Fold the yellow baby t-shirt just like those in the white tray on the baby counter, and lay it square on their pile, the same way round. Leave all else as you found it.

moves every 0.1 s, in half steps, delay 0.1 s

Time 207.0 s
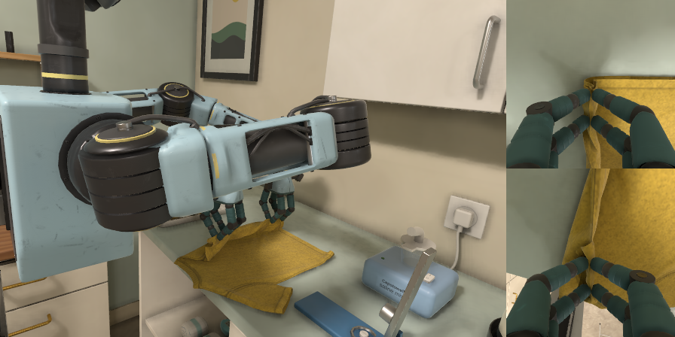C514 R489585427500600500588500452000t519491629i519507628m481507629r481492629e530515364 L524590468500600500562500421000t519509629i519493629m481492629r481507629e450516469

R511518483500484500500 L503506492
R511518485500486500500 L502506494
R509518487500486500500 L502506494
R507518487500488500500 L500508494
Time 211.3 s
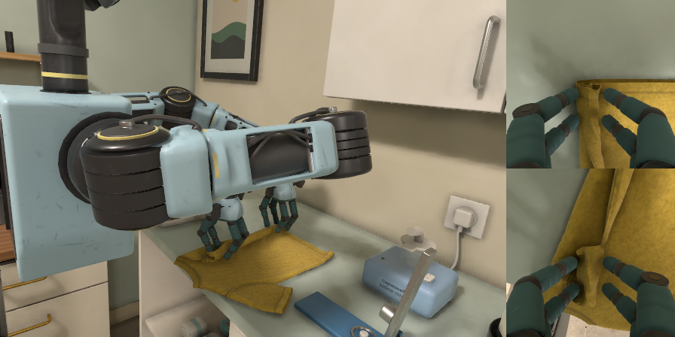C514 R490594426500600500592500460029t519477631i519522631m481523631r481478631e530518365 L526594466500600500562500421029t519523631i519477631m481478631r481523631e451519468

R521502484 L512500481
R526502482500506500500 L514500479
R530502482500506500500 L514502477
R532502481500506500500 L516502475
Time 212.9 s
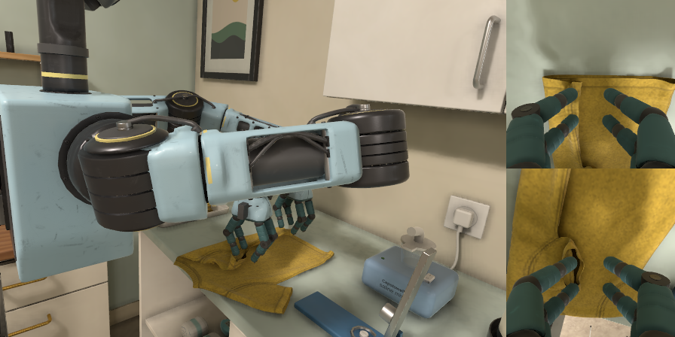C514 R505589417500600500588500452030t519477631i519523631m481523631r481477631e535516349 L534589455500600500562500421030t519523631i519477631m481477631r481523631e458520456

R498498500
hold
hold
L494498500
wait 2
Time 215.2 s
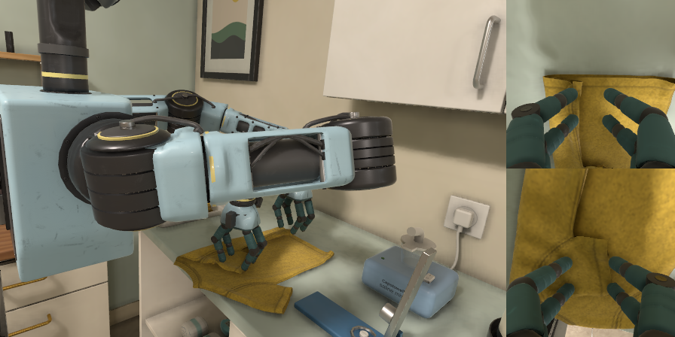C514 R499595419500600500588500452041t519471631i519529631m481529631r481471631e534519355 L534589455500600500562500421030t519523631i519477631m481477631r481523631e458520457

R523500486
R523500486e503494482
R521500486
R521500486
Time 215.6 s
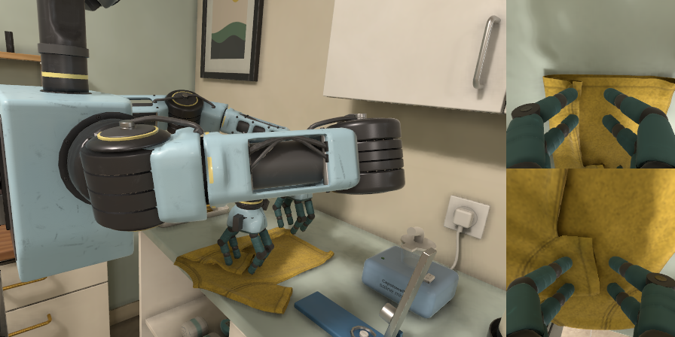C514 R503596416500600500588500452041t519471631i519529631m481529631r481471631e535518350 L534589455500600500562500421030t519523631i519477631m481477631r481523631e458520457

R519500488
R517500489
R515496491
R511488493
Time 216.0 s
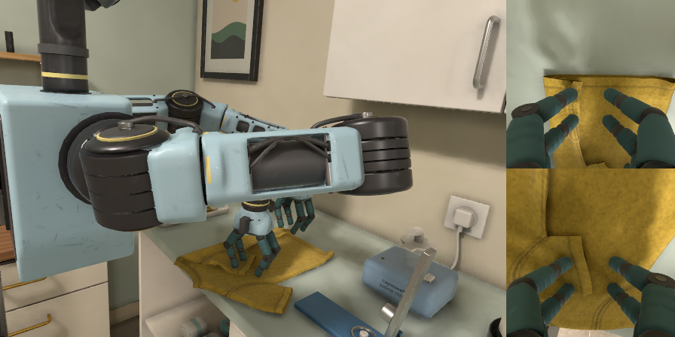C514 R506596414500600500588500452041t519471631i519529631m481529631r481471631e535518347 L534589455500600500562500421030t519523631i519477631m481477631r481523631e458520457

R508478495
R506468497
R506462498
R504470498
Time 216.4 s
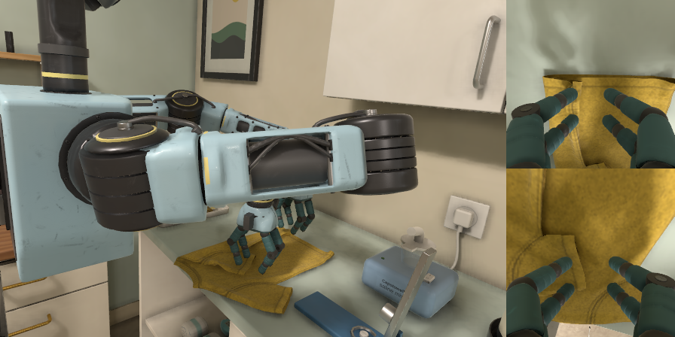C514 R508593414500600500588500452041t519471631i519529631m481529631r481471631e536517346 L534589455500600500562500421030t519523631i519477631m481477631r481523631e458520457

hold
hold
hold
hold
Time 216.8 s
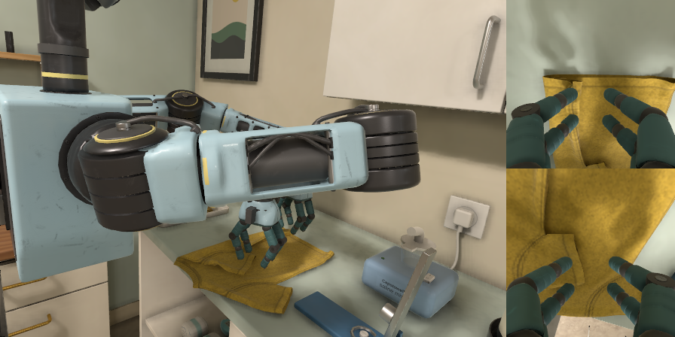C514 R509590413500600500588500452041t519471631i519529631m481529631r481471631e536515345 L534589455500600500562500421030t519523631i519477631m481477631r481523631e458520457

R502496494500502500500t500501500i500499500m500498500r500501500 L488496503500506500500t500498500i500502500m500502500r500499500
R509492491t500505499i500493499m500492499r500507499 L479492506500512500500t500499500i500501500m500501500
R515490485500504500500t500504500i500496500m500497500r500503500 L473488512500518500500
R517488483500504500500t500506499i500491498m500491498r500509498 L467486511500520500500
R522488482500504500500t500502500i500498500m500499500r500501500 L465486513500522500500
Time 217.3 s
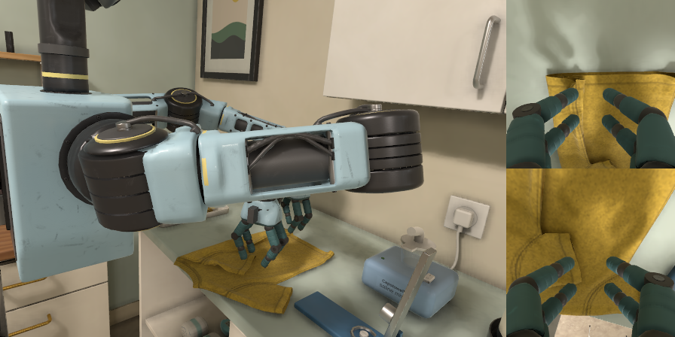C514 R510589412500600500587500451033t519475631i519525631m481524631r481475631e536515342 L531588456500600500557500418028t519522631i519478631m481478631r481522631e455517461

R526486482498504500500t500505499i500493499m500491498r500508499 L461484513500524500500
R528486482498506500500t500501501i500500501m500500501r500500501 L461484513500526500500e471472534
R530484482t500504499i500494499m500494499r500506499 L457484511500528500500
R532484483500506500500t500501501i500500501m500501501r500500501 L457484509500530500500
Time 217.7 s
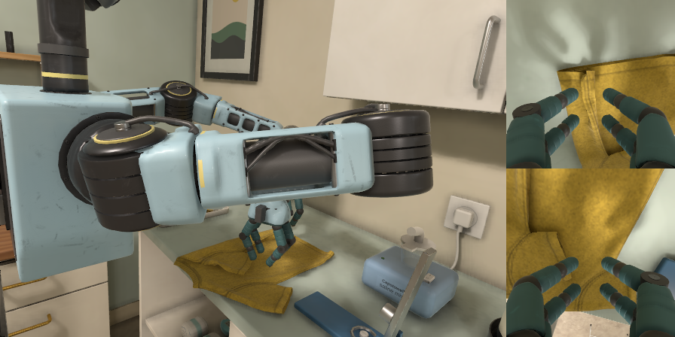C514 R514587409500600500586500449025t519479630i519520630m481519630r481480630e536515338 L527586458501600500547500412028t519522631i519478631m481478631r481522631e452514466

R533486485500506500500t500504499i500493498m500493498r500507498 L455484504500532500500
R533486487500506500500t500499501i500502501m500502501r500499501 L456484500498532502500
R533488491500506500500t500499501r500498501 L456486496498534502500
R530490496500506500500 L459488491500536502500
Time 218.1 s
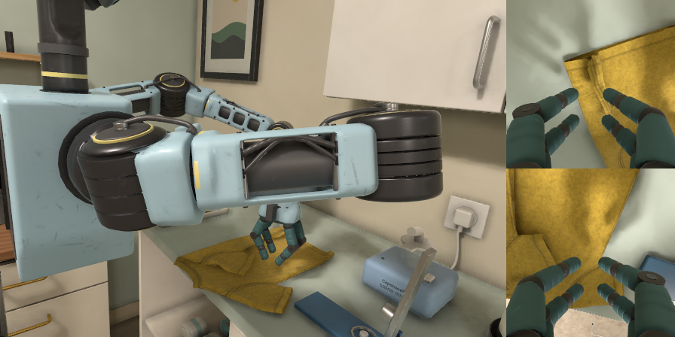C514 R520585407500600500584500446020t519481631i519517630m481517630r481483630e536514333 L519583459501600500530500404028t519522631i519478631m481478631r481522631e445509473

R530492502500508500500 L461492485500536500500
R529494508500508498500 L460492479500538500500
R529496512500510498500m500501500 L458494470500540500500e479484512
R530498521500510498500 L455494464500544500500
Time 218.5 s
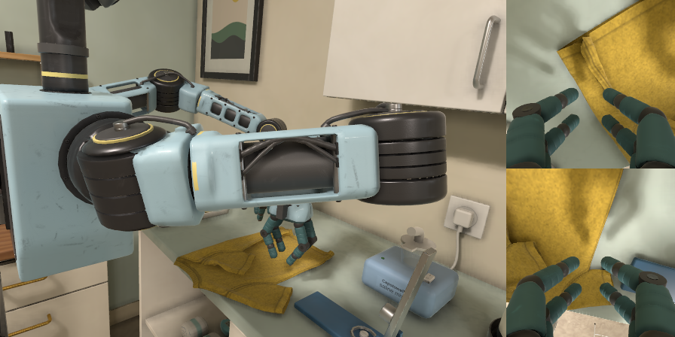C514 R525584407499600500582501442024t519480632i519520631m481519631r481481631e536514333 L513582457501600500510500400028t519522631i519478631m481478631r481522631e441507476

R534498525500510500500e500500526 L451496460500544500500
R540498531500510500500e499498532 L447494456500546502500
R545498536500512500500e499500536 L446496451500546502500
R547500538500512498500e499504538 L444496447500546502500
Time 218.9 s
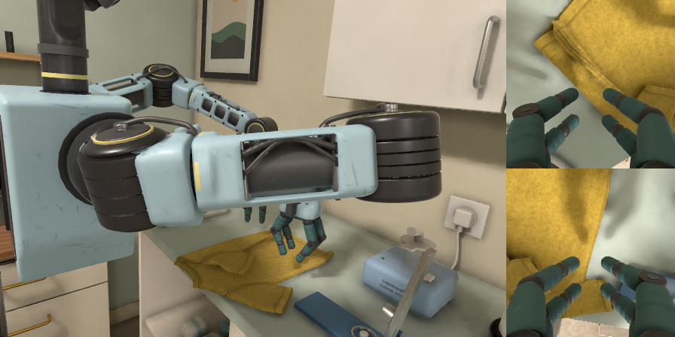C514 R530583410499600500579500438024t519480632i519520631m481520631r481480631e536515335 L507582451501600500489500401028t519522631i519478631m481478631r481522631e438504477

R549500538500512498500e497502538 L446496447500546500500
R549498538500512498500 L448496450498548500500
R547498536500512498500 L452498452498548500500
R543498534500512498500 L459498457500548502500
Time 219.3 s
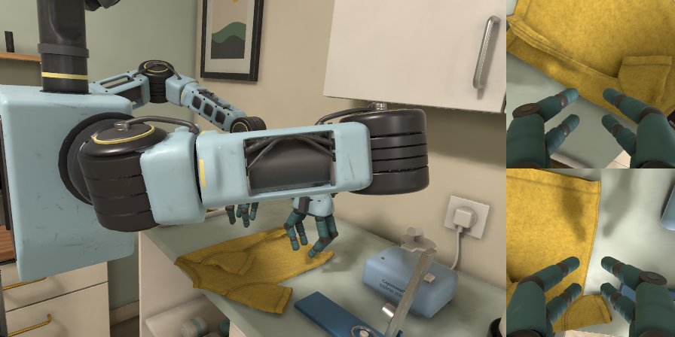C514 R538584416499600499575500433024t519480632i519520631m481520631r481480631e536515341 L499581443501600500464501407028t519522631i519478631m481478631r481522631e435502479

R538500531502512498500 L469498459500548502500
R530500527502512500500 L479498460500550502500
R524500524502510500500 L489500461500550500500e515502491
R520500524500508500500 L500500456500550500500e523502484
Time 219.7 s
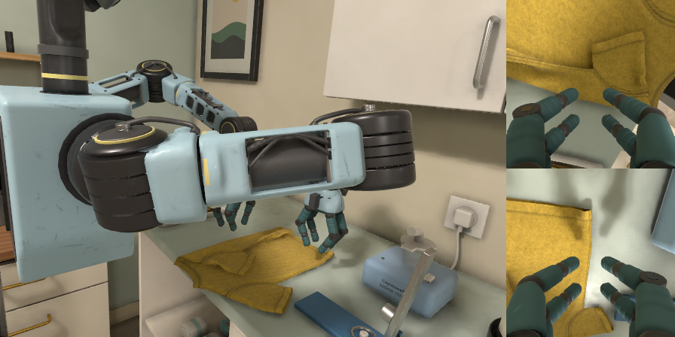C514 R545584422499600499570500429024t519480632i519520631m481520631r481480631e535516347 L494581437500600500441500420028t519522631i519478631m481478631r481522631e434502479

R516502523500506498500 L510500449500548500500e532504477
R514504525500506498500 L519502439500548500500e543510467
R510506525 L528502434500548500500e547512462
R508506525500506498500 L532502428498550500500
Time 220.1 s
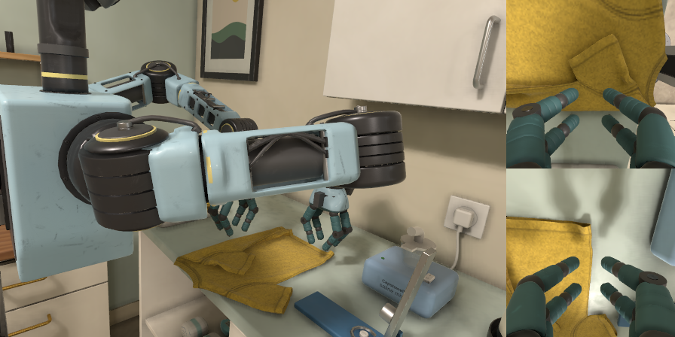C514 R548584426499600499567500425024t519480632i519520631m481520631r481480631e534517352 L495581428500600500419500441028t519522631i519478631m481478631r481522631e441503474

R506506525 L536502427498548500500
R504506522500506500500 L538504425500548500500
R502508522502506500500 L540504425500548498500
R503508518502506500500 L540504427500546498500
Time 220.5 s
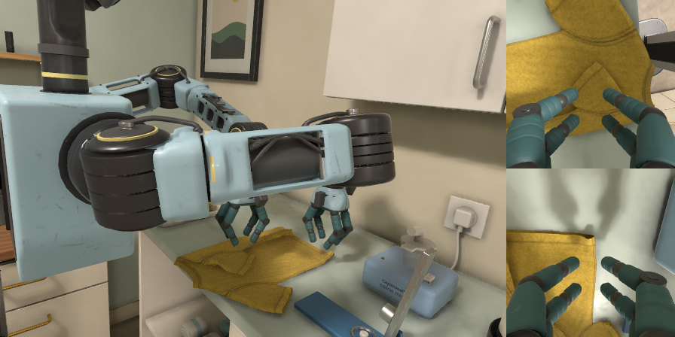C514 R550585430499600499565500424024t519480632i519520631m481520631r481480631e533518357 L501582416499600500407499464028t519522631i519478631m481478631r481522631e449506466

R501508516502506498500 L540504429498546498500
R499508512500506498500 L537504437498544498500e539520443
R497508508 L533506443498544498500
R498508506 L528506450500542498500
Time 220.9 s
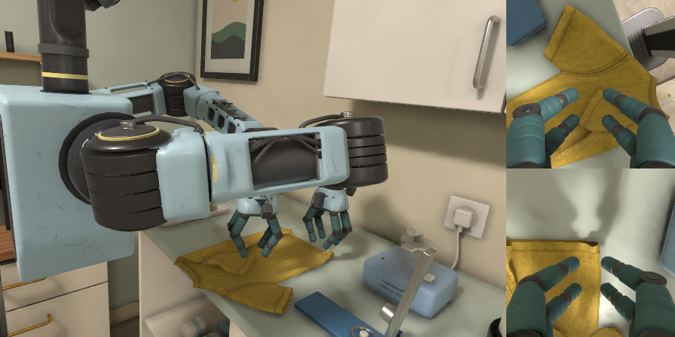C514 R550587432500600500562500421024t519480632i519520631m481520631r481480631e532519359 L508583405500600500401500489028t519522631i519478631m481478631r481522631e456509457

R498508504 L526506456500538498500
R498508504 L521508464500532498500
R498508502 L519510467500526500500
R496508502 L516512471500522500500
